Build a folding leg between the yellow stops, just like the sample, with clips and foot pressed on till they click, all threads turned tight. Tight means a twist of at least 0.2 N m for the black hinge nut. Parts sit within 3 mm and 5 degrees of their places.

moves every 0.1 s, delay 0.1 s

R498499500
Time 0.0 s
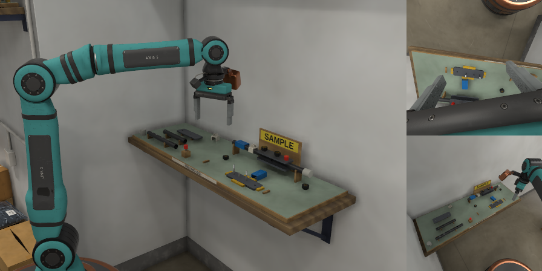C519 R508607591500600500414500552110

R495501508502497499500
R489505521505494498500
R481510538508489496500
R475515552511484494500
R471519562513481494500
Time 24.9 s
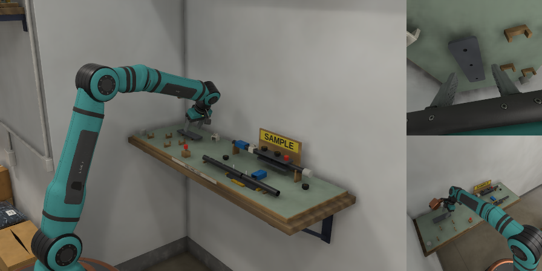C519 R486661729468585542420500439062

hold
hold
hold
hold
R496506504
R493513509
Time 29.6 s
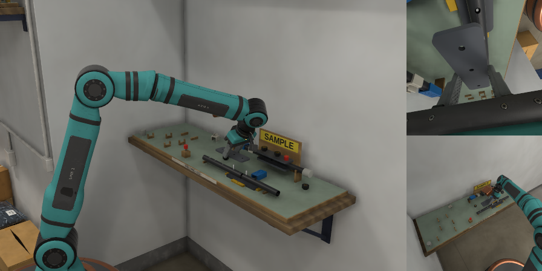C519 R528656631467584543421500439047

R524506443
R519505455
R511503471
hold
R502500494500500500500
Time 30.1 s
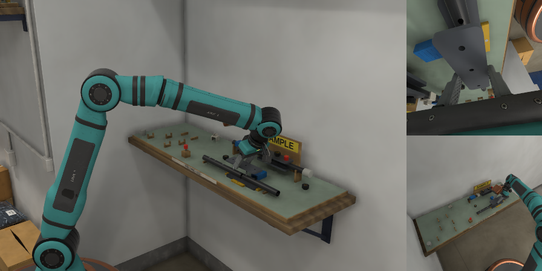C519 R536658614467584543421500439047

hold
hold
hold
R498502500
R498506499
R498509499
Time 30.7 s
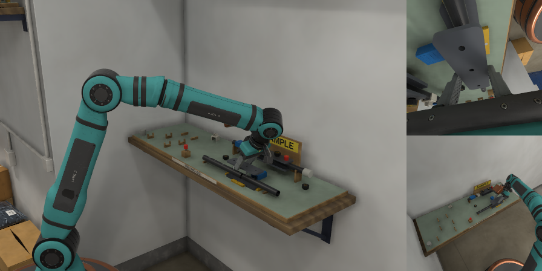C519 R536658614467584543421500439047

R499511499
R500512499
R500513499
R498510499
R497506500
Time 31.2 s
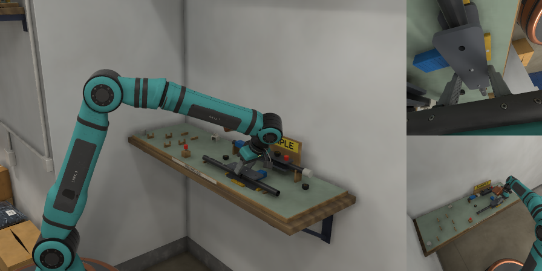C519 R536663614467584543421500439047

R498502500
R500500500
R500500500
R499501500
hold
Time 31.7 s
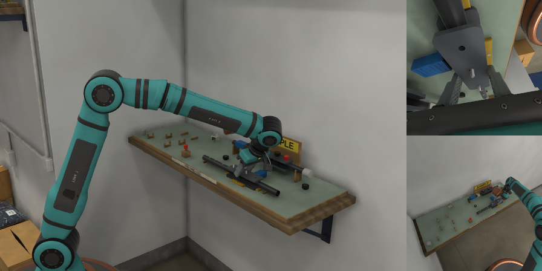C519 R536665614467584543421500439047

hold
R499500500500499500511
hold
hold
hold
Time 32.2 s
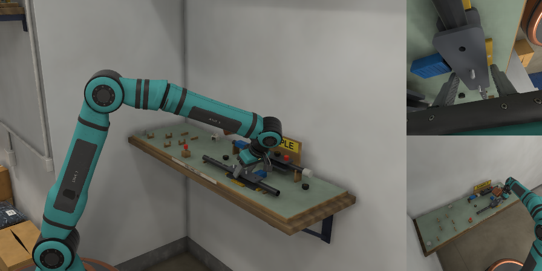C519 R536666614467584542421500438058

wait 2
R501486496500501500500
R501474495500502500500
R492463504499506499500
R479460517498510499500
R465465532497514499500
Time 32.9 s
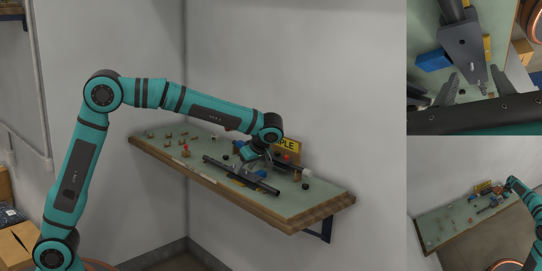C519 R536659614468585543419500441058

R456473541497517499500
R452482546497519499500
R450487548498520498488
R449490550498520498500
R448493550499521499487
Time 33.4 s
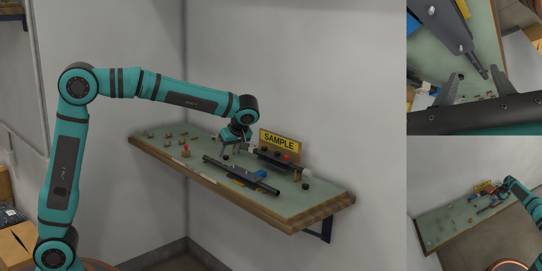C519 R519650630480587545408499461046

R447495550500521499500
R447497550500521499496
R448499550501520499500
R448501550501520499500
R449504550502520499500
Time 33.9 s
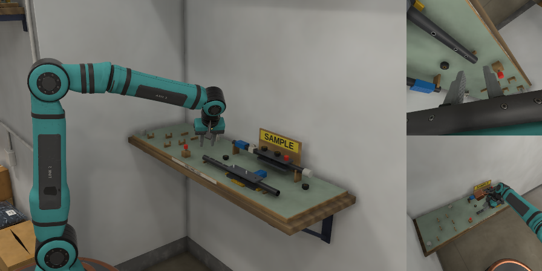C519 R501649648493588547401499486033

R451506548503519499500
R458506541503517499500
R467506531503513500500
R478503519502508500500
R488501510
